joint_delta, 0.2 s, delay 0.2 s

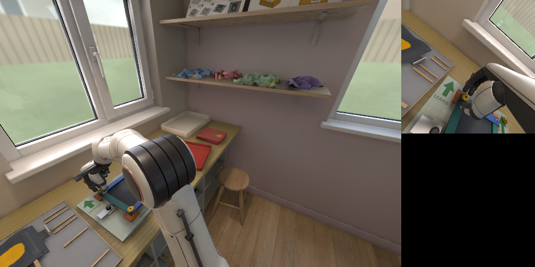R joints -3 17 99 12 35 -41, 705 97 867, -1 0 -100, 94 35 -1, 29, tips 21 41 176, 33 92 178, 9 92 177, -14 58 93, -31 56 84. Torso joints 359. Base. Camera 8 95 1452, 64 -59 -49, -68 -73 0

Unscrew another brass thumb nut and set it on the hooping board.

R451481524211461964499t499500500i500500500r500499501l501500501 B500500500
